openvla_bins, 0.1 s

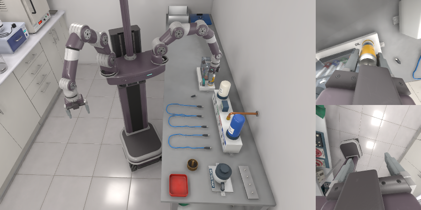R -467 49 1251, 1 70 71, -93 27 -26, 94. L 450 -231 1756, 1 71 71, -52 61 -60, 54. Base. Camera 1197, -1 -71 -71

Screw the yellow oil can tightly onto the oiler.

128 128 128 128 128 128 255 128 128 128 129 108 109 38 128 128 128
